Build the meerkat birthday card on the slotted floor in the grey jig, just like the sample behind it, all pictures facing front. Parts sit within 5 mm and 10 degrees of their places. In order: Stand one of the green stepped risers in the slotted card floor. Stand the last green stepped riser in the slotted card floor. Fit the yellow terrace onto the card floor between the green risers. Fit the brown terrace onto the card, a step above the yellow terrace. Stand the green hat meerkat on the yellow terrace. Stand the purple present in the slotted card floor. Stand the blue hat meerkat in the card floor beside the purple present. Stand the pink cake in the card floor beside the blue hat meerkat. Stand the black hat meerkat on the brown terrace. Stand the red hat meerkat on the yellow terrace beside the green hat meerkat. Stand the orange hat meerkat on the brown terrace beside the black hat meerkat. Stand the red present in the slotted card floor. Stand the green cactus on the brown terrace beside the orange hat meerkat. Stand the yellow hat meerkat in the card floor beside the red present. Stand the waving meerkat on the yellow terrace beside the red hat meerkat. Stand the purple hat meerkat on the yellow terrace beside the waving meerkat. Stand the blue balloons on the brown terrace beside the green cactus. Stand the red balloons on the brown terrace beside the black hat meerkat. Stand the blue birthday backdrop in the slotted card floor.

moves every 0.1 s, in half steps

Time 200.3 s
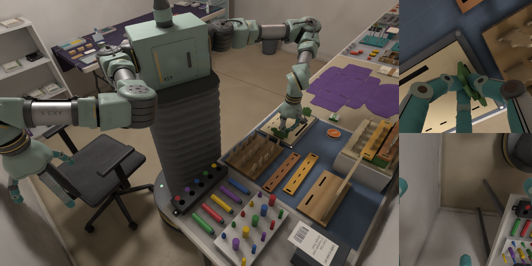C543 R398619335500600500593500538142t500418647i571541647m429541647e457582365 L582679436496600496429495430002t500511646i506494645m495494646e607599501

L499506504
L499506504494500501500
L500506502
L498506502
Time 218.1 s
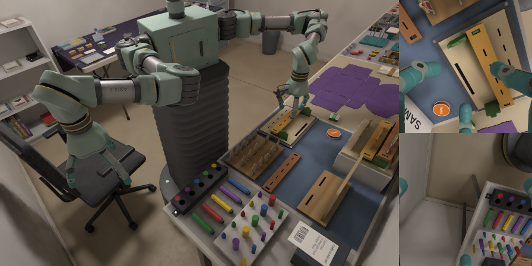C543 R432617348499600499585501552142t500418647i571541647m429541647e484581384 L588657446499600499424500565066t500542647i535480647m464479646e615592509

hold
hold
hold
hold
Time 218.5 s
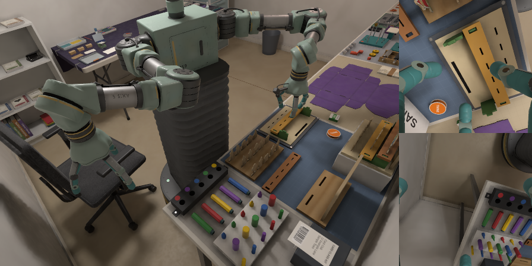C543 R430621343500600501585499553142t500418647i571541647m429541647e483582384 L586657443500600501424500565066t500542647i535480647m464479646e615592509

hold
hold
hold
hold
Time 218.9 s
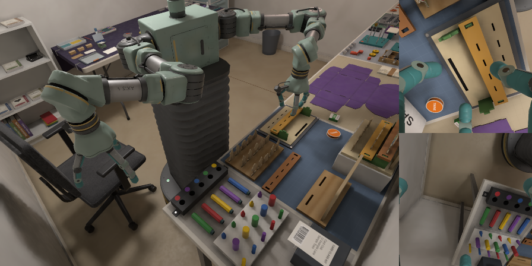C543 R433618347500600500585500553142t500418647i571541647m429541647e485581386 L588657447500600499423500564066t500542647i535480647m464479646e615592511

hold
hold
hold
hold
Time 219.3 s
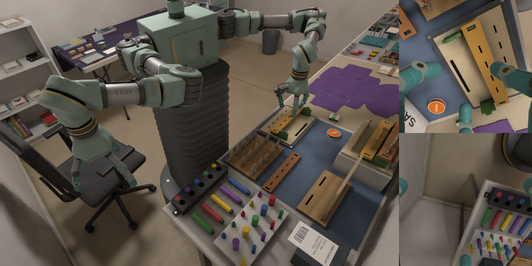C543 R432619345500600500585500553142t500418647i571541647m429541647e485582385 L587657445500600500424500565066t500542647i535480647m464479646e615592511

L498482498
L494468485500502500500
L487466459
L477476435
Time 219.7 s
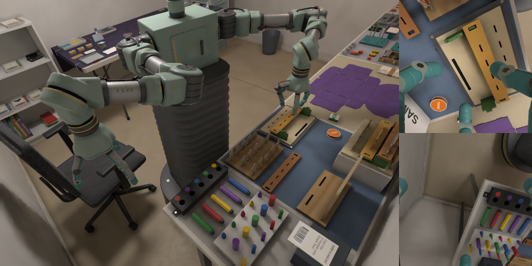C543 R432618346500600500585500553142t500418647i571541647m429541647e485582385 L587654444500600500424500565066t500542647i535480647m464479646e615591508

L469498407500502500500
L465518386500504500500
L462536376
L461546374500506500500
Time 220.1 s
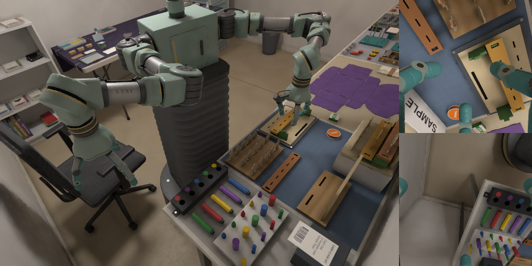C543 R432619345500600500585500553142t500418647i571541647m429541647e485582385 L582655427499600501425499566066t500542647i535480647m464479646e611592491

L461552374
L460556376500506500500
L462566380
L464576390500504500500
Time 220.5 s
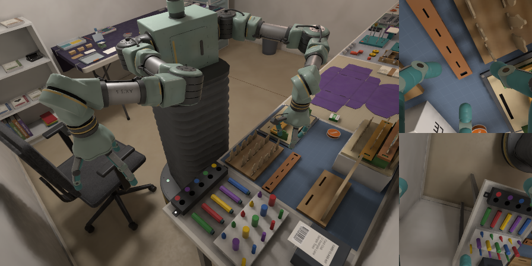C543 R432619345500600500585500553142t500418647i571541647m429541647e485582385 L576665406499600501427498568066t500542647i535480647m464479646e602597470

L471590408500504500500
L478598429
L485596457498504500500
L494580479
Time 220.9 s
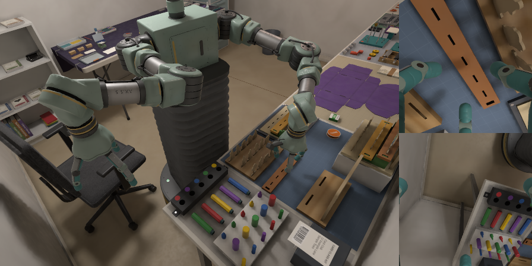C543 R432619345500600500585500553142t500418647i571541647m429541647e485582385 L571680392499600502428497570066t500542647i535480647m464479646e591606457

L497552493
hold
hold
hold
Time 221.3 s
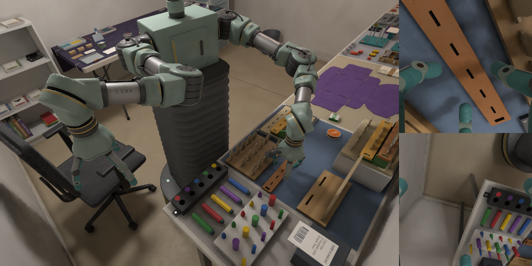C543 R432619345500600500585500553142t500418647i571541647m429541647e485581385 L571687391499600501429498570066t500542647i535480647m464479646e589611456

hold
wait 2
L501496504
Le496510499
hold
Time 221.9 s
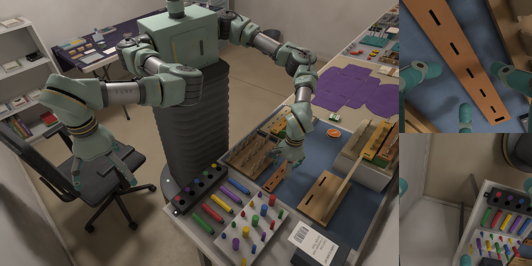C543 R432619345500600500585500553142t500418647i571541647m429541647e485581385 L571687391499600501429498570066t500542647i535480647m464479646e590611457

L499498504
hold
hold
L500510502
L500522500502500502500
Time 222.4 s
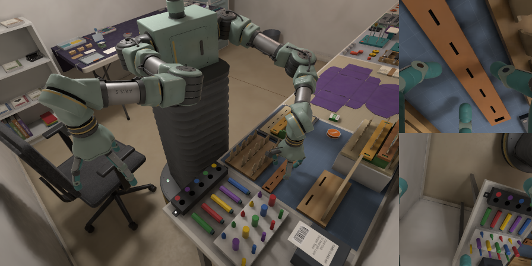C543 R432619345500600500585500553142t500418647i571541647m429541647e485581385 L571688391499600501429498570066t500542647i535480647m464479646e590612457

L498530500
R500498502 L498526500
L500516502
hold
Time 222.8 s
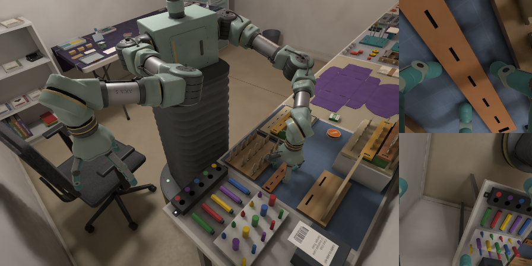C543 R432619345500600500585500553142t500418647i571541647m429541647e485582385 L571692390498600502429497570066t500542647i535480646m464479646e588614456

L499504504i501499500
hold
L499504504500500500500m500500501
Li501499501
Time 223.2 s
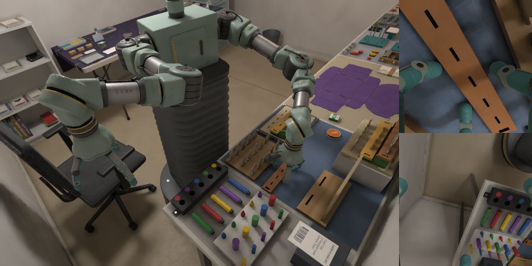C543 R432619345500600500585500553142t500418647i571541647m429541647e485582385 L571692390498600501429498570066t500542647i535480646m464479646e588614456

Li502498501
hold
Lt500495500i496502501m504502501
Li496502500m504502500
Lt500495500i495502500m505502500
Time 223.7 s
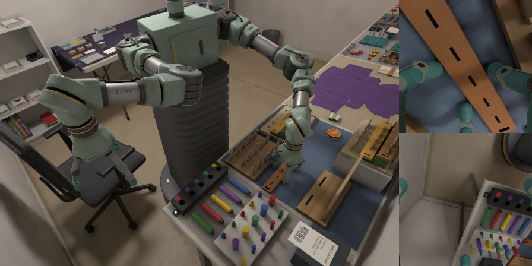C543 R432619345500600500585500553142t500418647i571541647m429541647e485582385 L571692390499600501429498570063t500538647i535481647m464480647e588614456

L499504506t500495500i495502500m505502500
Lt500495500i495502500
Lt500495500i495502500m505502500
Lt500499500i495503500
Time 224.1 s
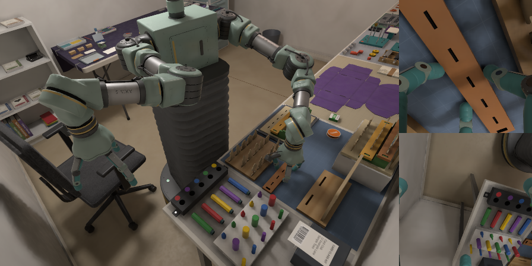C543 R432619345500600500585500553142t500418647i571541647m429541647e485582385 L571692390499600501429498570057t500533647i532481647m465481647e588614456

Li499500500
Lm505502500
Lm505503500
hold
Lm505503500
hold
Lm505503499
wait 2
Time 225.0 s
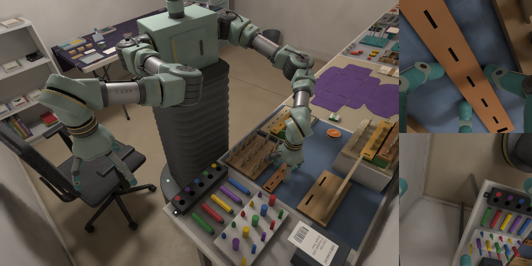C543 R432619345500600500585500553142t500418647i571541647m429541647e485582385 L571692390499600501429498570056t500534647i532481647m468481647e588614456

L497502506m505503500
Lt500497499i497502499m503502499
Lt500492498i491505498m508505498
Lt500488497i486508496m513508496
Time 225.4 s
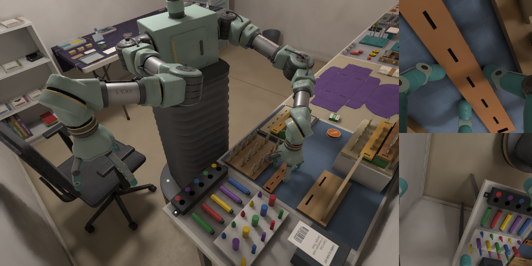C543 R432619345500600500585500553142t500418647i571541647m429541647e485582385 L571692390499600501429498570051t500532647i529482646m470482646e588614456

Lt500488496i487509495m514509495
Lt500487496i490509496m513510496
Li495509498m506509498
L500492502i494508498m505508498
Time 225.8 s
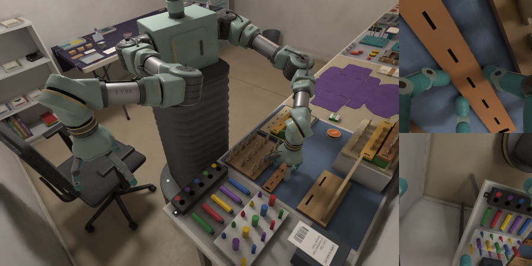C543 R432619345500600500585500553142t500418647i571541647m429541647e485582385 L571692391498600502429497570041t500532647i522483645m479483645e588615456

L500478502
L503456507
L506430513
L513412531
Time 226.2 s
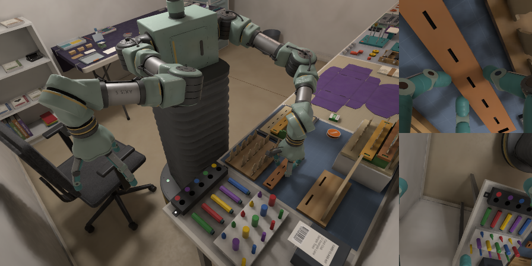C543 R432619345500600500585500553142t500418647i571541647m429541647e485582385 L572685391498600502429498570040t500532647i519483644m480483645e590611457

L523408553
L535414579
L546428599
L553442615
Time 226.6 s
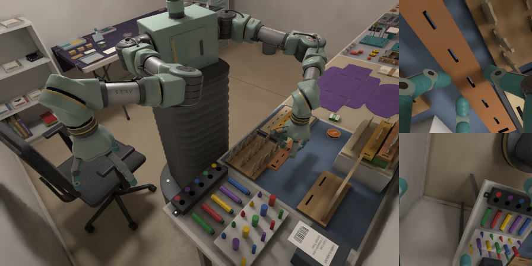C543 R432619345500600500585500553142t500418647i571541647m429541647e485582385 L578672404498600501429498570040t500532647i519483644m480483645e600602467

L556454621e562478614
L558462626500502500500
L558466626
L559468628
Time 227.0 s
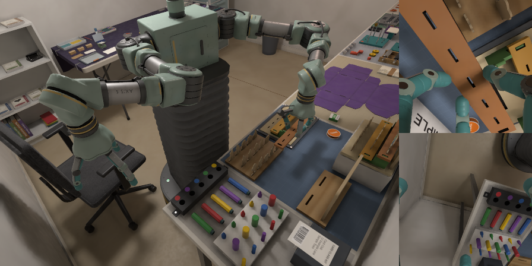C543 R432619345500600500585500553142t500418647i571541647m429541647e485582385 L588666424498600501430498571040t500532647i519483644m480483645e610598487

L560470626
L556480623502500500500
L553494619
L545514603
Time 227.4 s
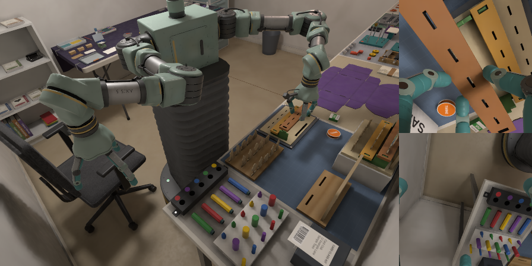C543 R432619346500600500585500553142t500418647i571541647m429541647e485582385 L597663444498600501430498571040t500532647i519483644m480483645e615594509

L537534581
L523550555
L513558531
L504550515
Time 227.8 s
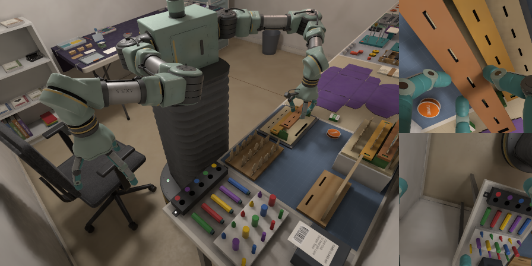C543 R432619346500600500585500553142t500418647i571541647m429541647e485582385 L602672453498600502430498571040t500532647i519483644m480483645e615597520

hold
hold
L498500500
hold
hold
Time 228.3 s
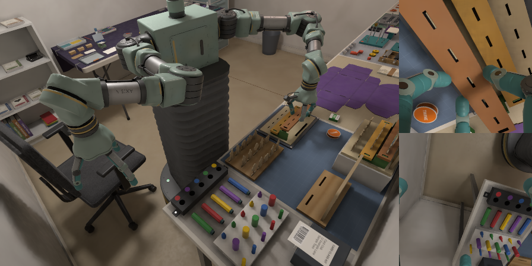C543 R432619346500600500585500553142t500418647i571541647m429541647e485582385 L602675453498600502430498571040t500532647i519483644m480483645e615598520

hold
hold
L496496499
hold
L496496499
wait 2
L498500502
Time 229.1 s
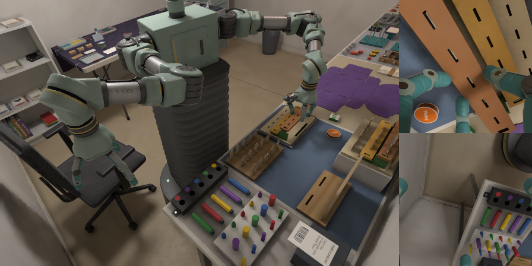C543 R432619345500600500585500553142t500418647i571541647m429541647e485582385 L602675453498600502430498571040t500532647i519483644m480483645e615598520

L498504502502500502500
L498508502
L498508502
L498506502
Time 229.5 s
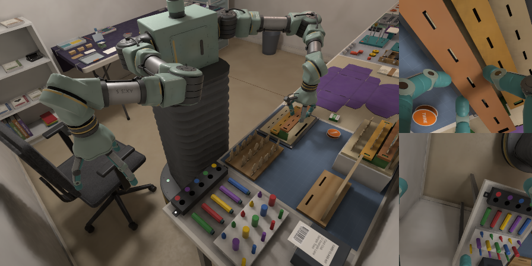C543 R432619345500600500585500553142t500418647i571541647m429541647e485582385 L602676453497600502430496571040t500532647i519483644m480483645e615599519

L498504502
L498506502
L498508502
L498510502
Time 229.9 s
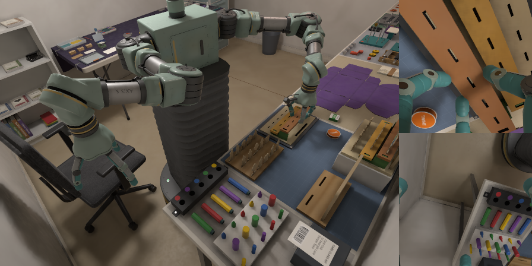C543 R432619346500600500585500553142t500418647i571541647m429541647e485582385 L602677453497600502430496571040t500532647i519483644m480483645e614600519

L496510499
L496508499
hold
L498500502
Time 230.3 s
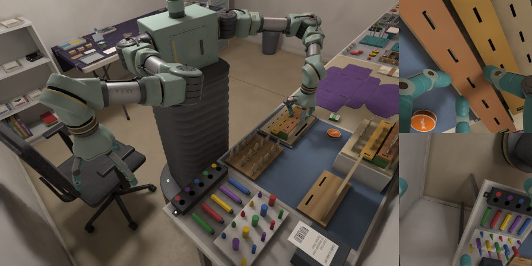C543 R432619346500600500585500553142t500418647i571541647m429541647e485582385 L602679453497600502430496571040t500532647i519483644m480483645e614600519

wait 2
Lt500493498i498504499m503504499
Lt500499500i500501500m500501500
Lt500501500i501499500m499499500
Lt500502500i502499500m497499500
Lt500503500i503499500m496499500
Lt500507500i509497501m491497501
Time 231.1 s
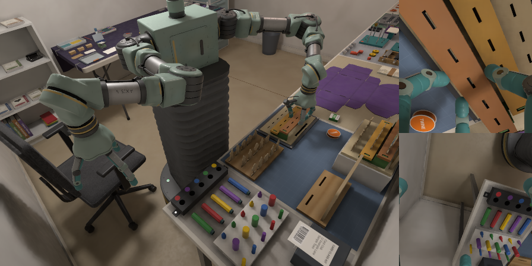C543 R432619345500600500585500553142t500418647i571541647m429541647e485582385 L602679453497600502430496571046t500535647i521481644m477481645e614601519

Li511498501m491498501
Lt500503499i509499501m492499501
Li506500501m495500501
Lt500499500m497500501
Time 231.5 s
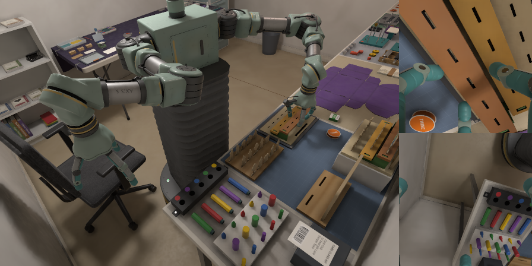C543 R432619346500600500585500553142t500418647i571541647m429541647e485582385 L602679453497600502430496571061t500540646i532480646m468480646e614601519

Li502500501
hold
L500496500
L500494500
L498488500
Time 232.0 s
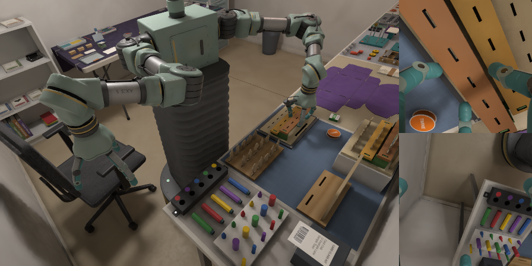C543 R432619345500600500585500553142t500418647i571541647m429541647e485582385 L602679453497600502430496571063t500540647i534480647m466480647e614601519

L498474500
L494452497
L487428492m499500500
L473410479
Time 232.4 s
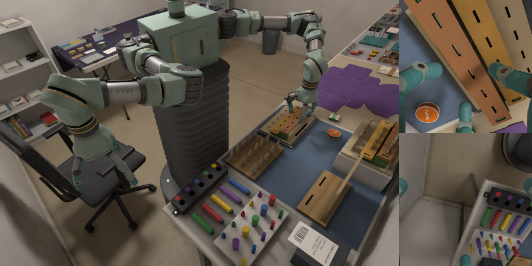C543 R432619346500600500585500553142t500418647i571541647m429541647e485582385 L601671452497600502430496571063t500539647i534480647m466480647e615598519

L456404462500500498500
L434410444
L419424427498500498500
L407438417
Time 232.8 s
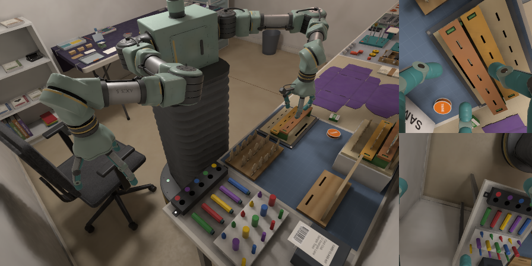C543 R432619346500600500585500553142t500418647i571541647m429541647e485582385 L591658443498600502430497571063t500539647i534480647m466480647e615592511

L399450412498500498500
L396460409
L394468407
L399480412498500500500
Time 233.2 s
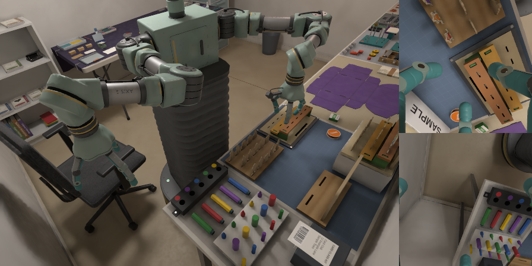C543 R432619345500600500585500553142t500418647i571541647m429541647e485582385 L574651428499600501430498571063t500539647i534480647m466480647e611590490

L412498422
L429516441498500500500
L454532462
L473534479
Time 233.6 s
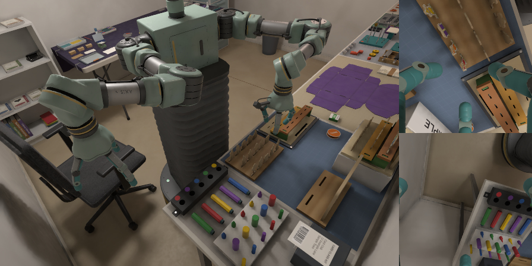C543 R432619345500600500585500553142t500418647i571541647m429541647e485582385 L563654418500600501430499571063t500539647i534480647m466480647e605591475

L489524492498500500500
hold
hold
hold
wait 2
